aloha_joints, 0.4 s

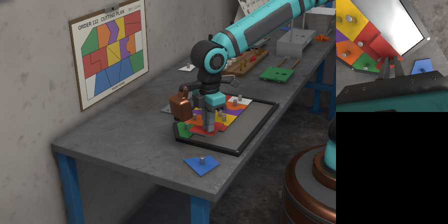R joints -47 7 104 0 68 -3, 503 474 837, 0 -1 -100, -77 63 -1, 13. Base. Camera 187 1612 1465, 33 -84 -44, -94 -35 -4
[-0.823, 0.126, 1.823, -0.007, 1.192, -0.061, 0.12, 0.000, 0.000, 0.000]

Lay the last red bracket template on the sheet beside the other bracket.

[-0.822, 0.130, 1.839, -0.007, 1.172, -0.063, 0.00, 0.000, 0.000, 0.000]
